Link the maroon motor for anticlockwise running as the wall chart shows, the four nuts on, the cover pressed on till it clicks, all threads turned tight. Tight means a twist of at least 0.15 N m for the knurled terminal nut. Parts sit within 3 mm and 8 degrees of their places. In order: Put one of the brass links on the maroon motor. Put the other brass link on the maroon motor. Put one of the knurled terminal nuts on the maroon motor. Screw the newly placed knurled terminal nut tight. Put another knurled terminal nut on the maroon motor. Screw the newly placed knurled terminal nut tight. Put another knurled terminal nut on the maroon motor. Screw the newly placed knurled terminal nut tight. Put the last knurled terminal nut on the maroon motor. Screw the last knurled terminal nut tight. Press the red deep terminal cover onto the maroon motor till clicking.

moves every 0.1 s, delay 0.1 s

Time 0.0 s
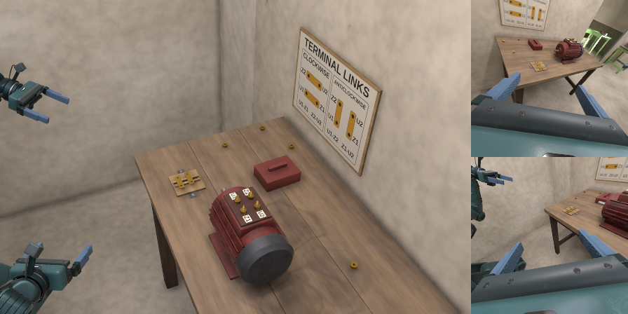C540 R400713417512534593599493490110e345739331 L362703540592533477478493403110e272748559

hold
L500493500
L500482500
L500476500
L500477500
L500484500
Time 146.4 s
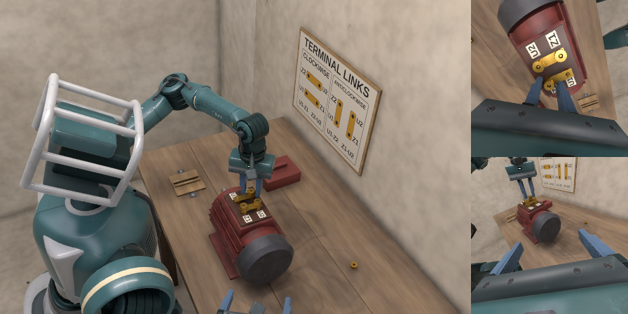C540 R511713384521534592598492481110e448739304 L508719467499600501400499508029e458672522

L500500500500438500500
L500499500500438500500
L500499500500439499500
L500500500500439499500e494486496
L500500500499438500500
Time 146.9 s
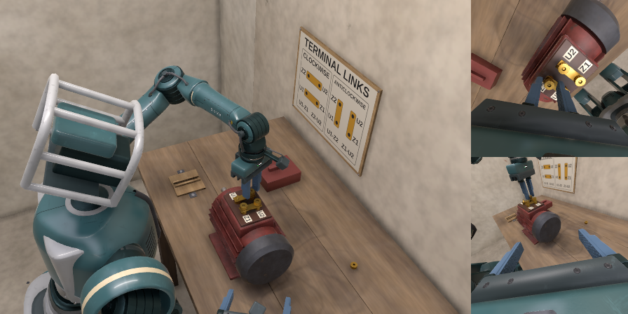C540 R511713384521534592598492481110e448739304 L508719467499600501449500414029e455665520

L500499500499438500500
L500499500500439500500e494484493
L500500500500439500500
L500500500500438500500
L500500500500438500500
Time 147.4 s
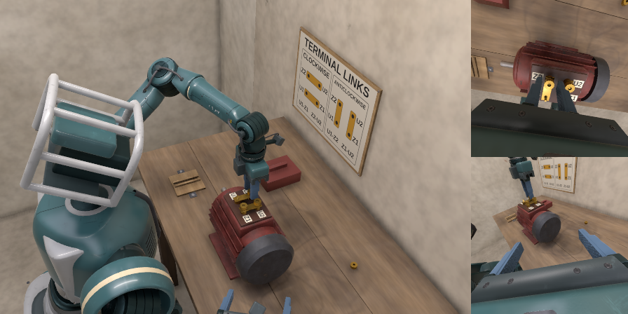C540 R511713384521534592598492481110e448739304 L508719467499600501555501416029e452658517

L501499499500439500471e493483488
L501499500499454500500
L500500500500478500500
hold
L500500499500500500500
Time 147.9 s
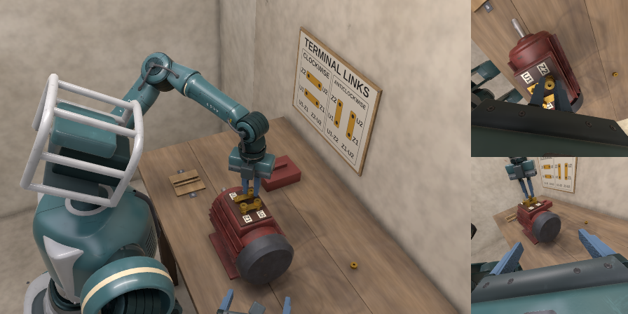C540 R511713384521534592598492481110e448739304 L508719467499600501594501467018e450653513

hold
hold
L500500499500524500500
L500500499500547500500
L500500499500557500500
L500501500500558500500
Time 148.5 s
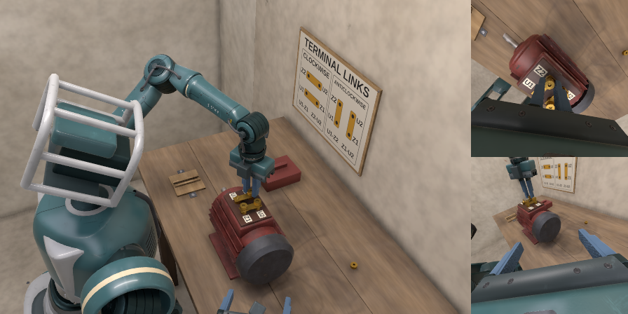C540 R511713384521534592598492481110e448739304 L508719467499600501565502424018e452657516

L500501500500558500500e505513508
L500501500500558500500
L500501499500558500500
L500501499500558500500
L500501499500557500500
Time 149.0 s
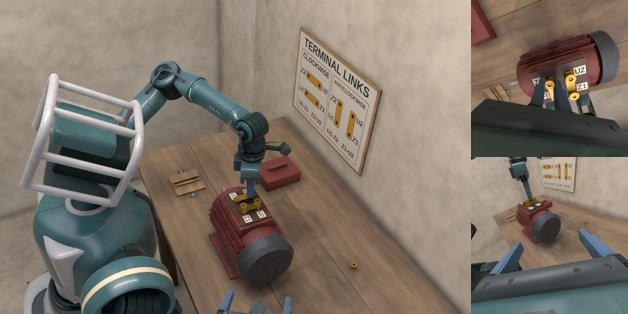C540 R511713384521534592598492481110e448739304 L508719467499600501467501406018e455664520

L500501499500557500500
L500501499500557501500e504511503
L500501499500557501500
L500501499500558500500
L500501499499558500500
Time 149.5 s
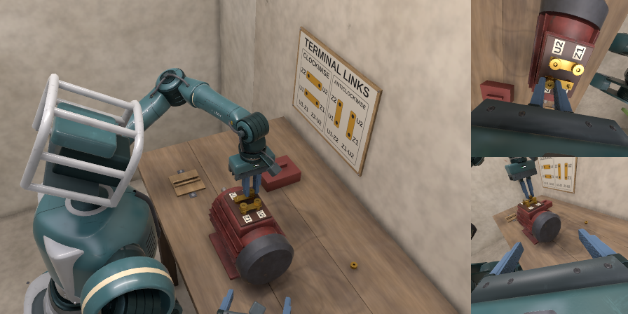C540 R511713384521534592598492481110e448739304 L508719467499600501402500481018e457670522

L500501499500557500500
L500501499500557500500e504509501
L500502499500557501500
L499502499500558501500
L499502499500558501500
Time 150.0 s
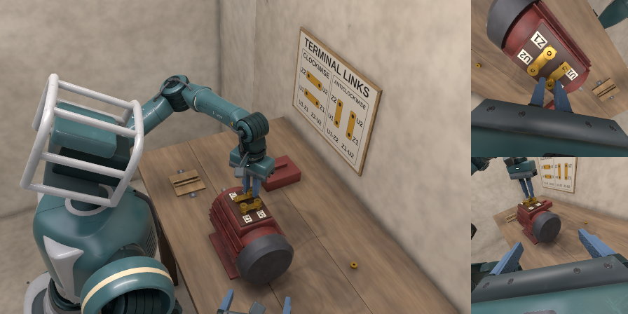C540 R511713384521534592598492481110e448739304 L508719467499600501442499581018e459676523

L499502499500557501500
L499502499500557501500
L499502499500558500500e502507501
L499502499500558500500
L499502499500555501500
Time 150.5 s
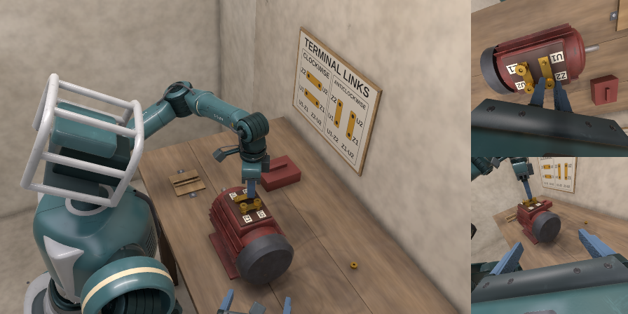C540 R511713384521534592598492481110e448739304 L508719467500600500529500596018e461680523

L500500500500486500500
hold
hold
hold
hold
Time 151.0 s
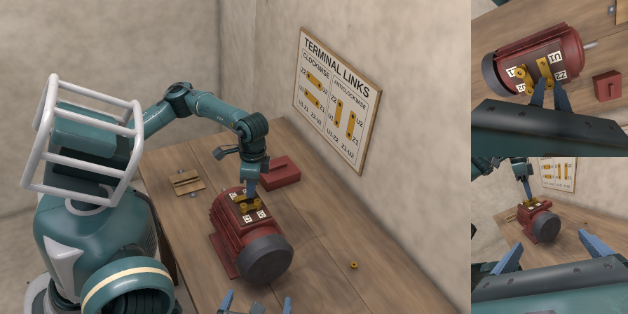C540 R511713384521534592598493481110e448739304 L508719467500600501517499598018e461680523

L500500500500500500511
hold
hold
hold
L500496500
L500484500e497486497
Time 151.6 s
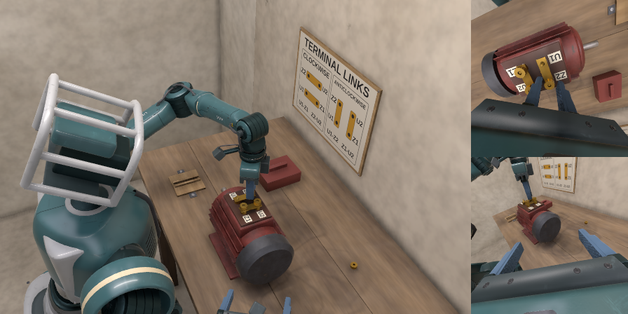C540 R511713384521534592598492481110e448739304 L508719467500600501517499599029e461680523

L500473499499497500500e493475495
L500473498495486502500e493479497
L500479498491474504500e494490502
L500487498488464505500e493498508
L500493497486458505500e491502512
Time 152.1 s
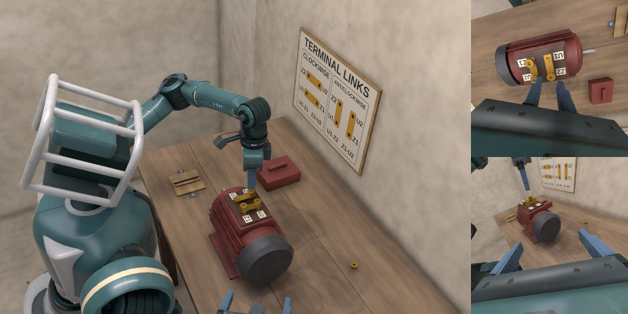C540 R511713384521534592598492481110e448739304 L508708466497600492492508599029e458672523

L501495496485456506500e488503515
L501495497485456506500e486503516
L501495497485456506500e486506517
L502495497485456507500
L503494498485456507500
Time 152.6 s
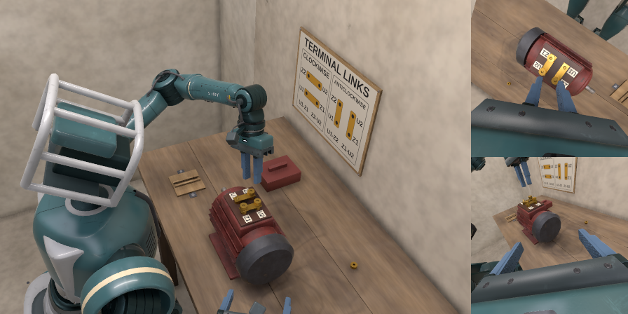C540 R511713384521534592598493481110e448739304 L509705464506593464418525551029e450675531

L503494498486455506500
L503494499486455506500
L504494500485456506500
L504494501485456506500e479491510
L504494500485457506500e479486506
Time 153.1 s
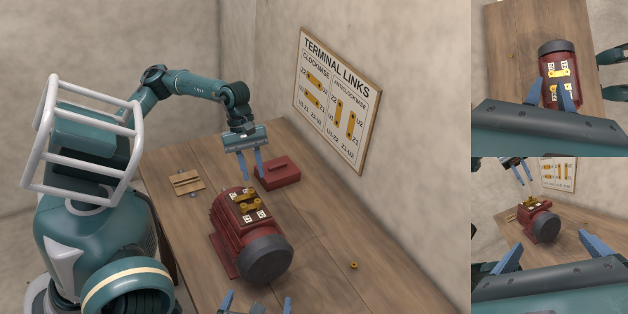C540 R511713384521534592598492481110e448739304 L510702463527585455404519478029e440673538

L503494501486459506500e482485503
L503495502488464505500
L502496501491472504500
L501498500494482503500
L501499500497491501500
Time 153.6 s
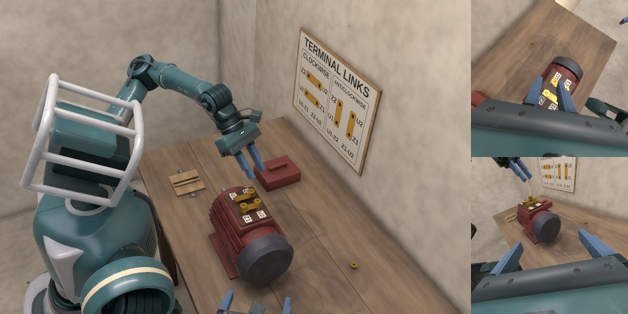C540 R511713384521534592598492481110e448739304 L512700464547580463436502423029e434667538

hold
hold
hold
R500497500 L500497500
R500491500e500491500 L500491500e499491500
R500483500e500483500 L500483500e499482500
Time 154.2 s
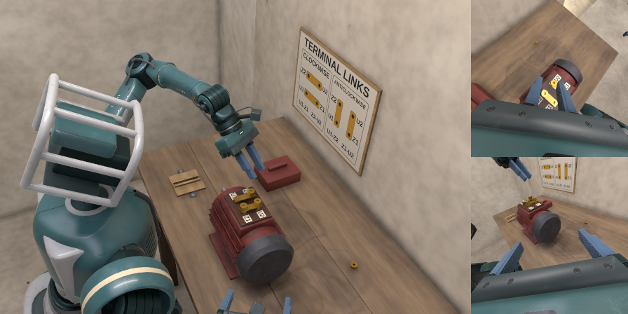C540 R511712384521534592598492481110e448738304 L512699464549580464440500420029e433665538

R500476500e501477500 L499476500e499477500
R500473500e503476499 L499473500e500477500
R500476500e501477500 L500476500e500477500
R500477500e500478500 L501477500e500477500
R500478500e500478500 L500478500e500478500
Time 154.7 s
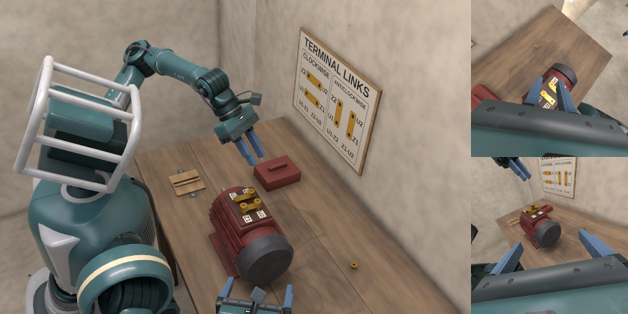C540 R511699384521534592598492481110e449726303 L512687464548580464440500420029e433653538

R500479500e499478500 L500479500e500479500
R500480500e499479500 L500480500e500479500
R500482500e498480501 L500482500e500480500
R500488500e496484502 L500487500e500483501
R500495500
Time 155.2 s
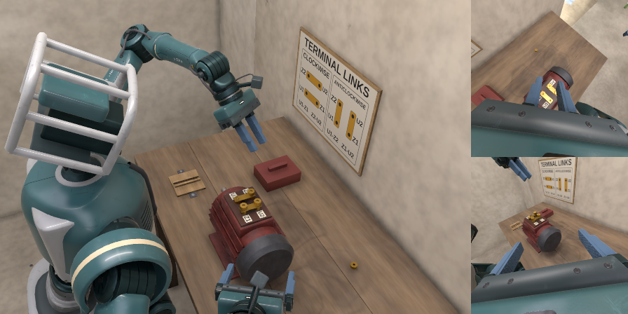C540 R511689384521534592598492481110e448715304 L512676464549580464440500420029e433642538

hold
hold
hold
hold
L496491508
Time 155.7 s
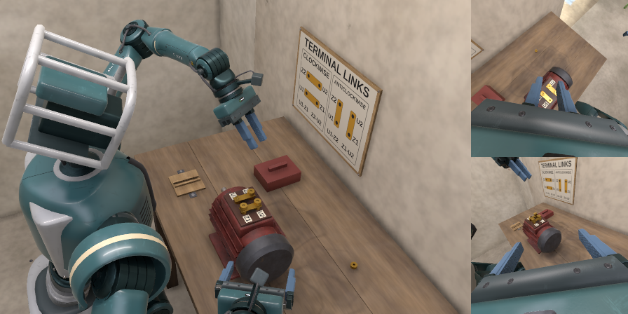C540 R511688384521534592598493481110e448715304 L512675464548580464440500420029e433642538

L492482517
L488471527
L486465532
L484461536
L483460537
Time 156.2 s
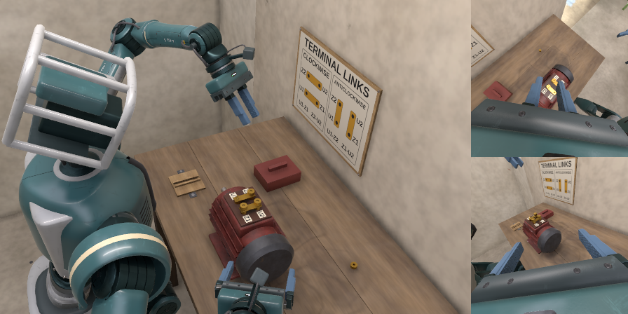C540 R511688384521534592598492481110e448715304 L506661478549579464440500420029e424642543

L484462535
L486466531e485495501
L490474524e489495500
L493482517
L497491509
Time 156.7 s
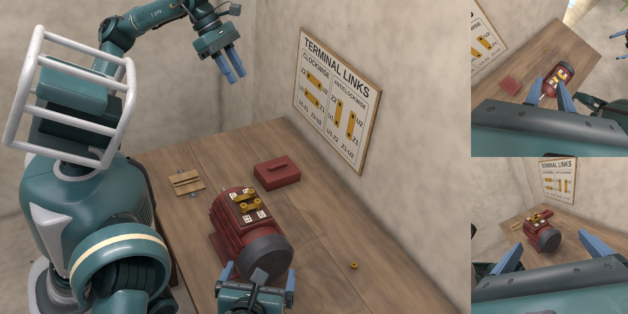C540 R511688384521534592598492481110e448715304 L500645492548580464440500420029e417641544

hold
hold
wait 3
R501500500 L500500500499500500500
R503501500501500501500
R505501500502501501500e503503502
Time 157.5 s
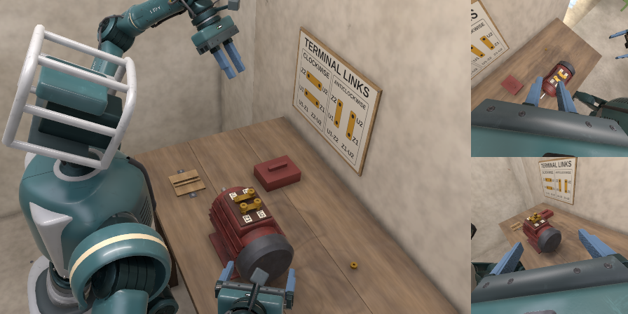C540 R511688384521534592598493481110e448715304 L499644493548579463440500420029e417641544

R508502501503502502500e505506504
R511503501503502503500e507508505
R514504502504502504500e509508506
R517505503505503505500e510509506
R519506504505503506500e512511507
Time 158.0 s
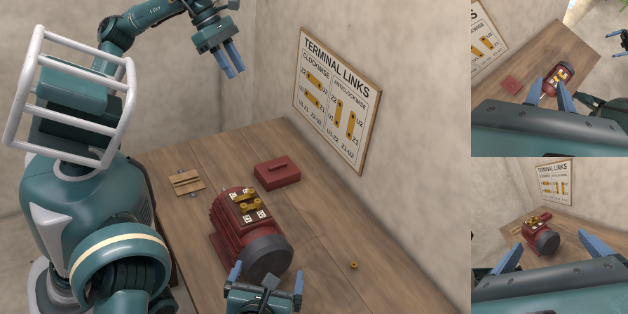C540 R517690385522529593597499477110e452719306 L499644493548579463440500420029e416641544

R521508506505503506500e514512509
R523510508506503507500e516512511
R525512511506503508500e518512511
R526513514505502508500e520512513
R526515518504502509500e522511514
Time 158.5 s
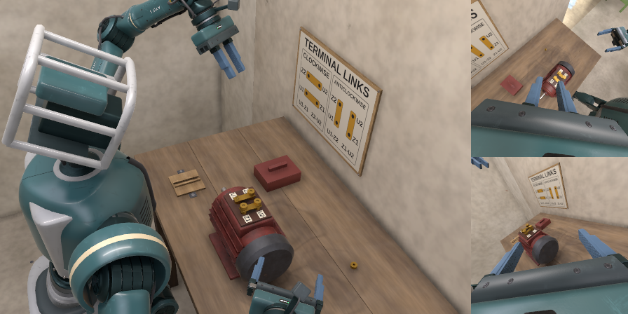C540 R529695389523523595595515474110e461725312 L499644493548579463440500420029e417641544

R526517521503502509500e524510515
R527519525502501509500e525509516
R526519529502501509500e527507517
R525521532500501509500e528505518
R523523535498500509500e529503519
